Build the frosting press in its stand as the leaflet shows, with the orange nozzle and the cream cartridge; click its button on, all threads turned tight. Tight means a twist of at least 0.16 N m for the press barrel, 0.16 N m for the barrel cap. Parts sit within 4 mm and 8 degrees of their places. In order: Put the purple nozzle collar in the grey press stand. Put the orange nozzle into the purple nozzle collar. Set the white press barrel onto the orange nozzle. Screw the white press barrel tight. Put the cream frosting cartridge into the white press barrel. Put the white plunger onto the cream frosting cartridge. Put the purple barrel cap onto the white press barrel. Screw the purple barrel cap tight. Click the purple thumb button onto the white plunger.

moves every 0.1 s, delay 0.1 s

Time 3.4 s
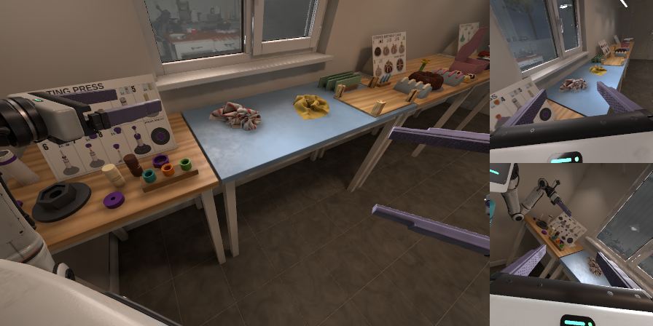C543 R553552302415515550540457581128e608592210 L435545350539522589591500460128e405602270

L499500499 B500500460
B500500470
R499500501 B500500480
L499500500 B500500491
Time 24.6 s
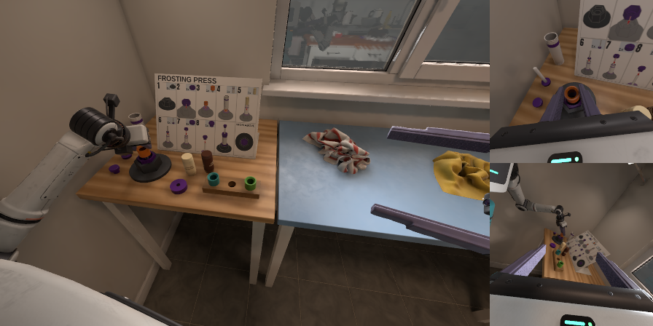C543 R552552302415515550540457581128e608592213 L407601376481572567596501527037e385584272

L500505500
L500505500
L500505500
L500505500
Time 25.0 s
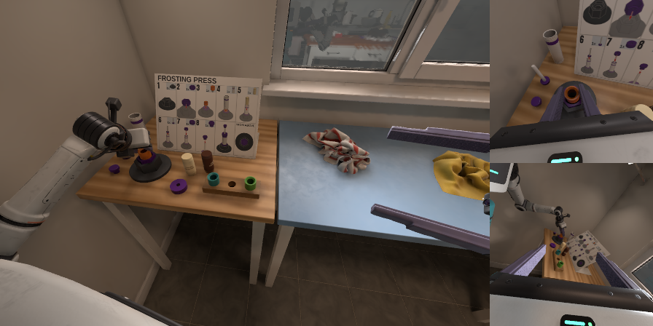C543 R552552302415515550540457581128e608592213 L406603376481572567596501527037e385585271

L500505500
L500505500
L500505500
L500505500
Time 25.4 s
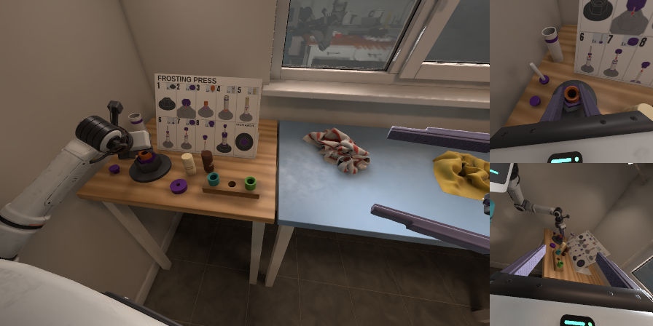C543 R552552302415515550540457581128e608592213 L406605376481572567596501527037e385586270

L500504500
L500503500
hold
hold
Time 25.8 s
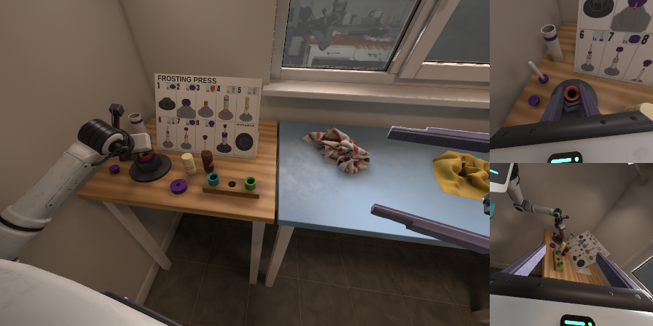C543 R552552302415515550540457581128e608592213 L406607376481572567596501527037e385586270

L500500500500500500517
hold
hold
hold
hold
